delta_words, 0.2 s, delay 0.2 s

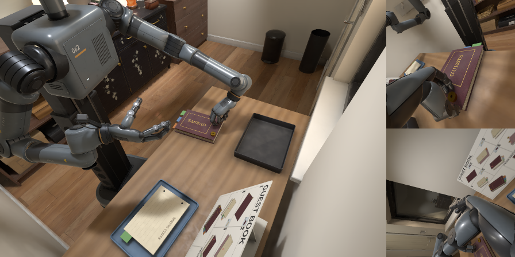R -148 448 484, 65 -21 73, 74 38 -55, 96, tips 17 -13 122, 29 106 123, 6 107 125, -18 107 121. L 95 767 760, 2 100 -1, 88 -2 48, 38, tips 17 -19 123, 26 -73 124, 6 -74 124, -13 -40 67. Camera 812, -4 73 68, 100 5 0

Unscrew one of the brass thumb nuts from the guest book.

R right 1 L up 2 away 1 tipaway 0 open 1t500500500i500497501m500500500r500500500
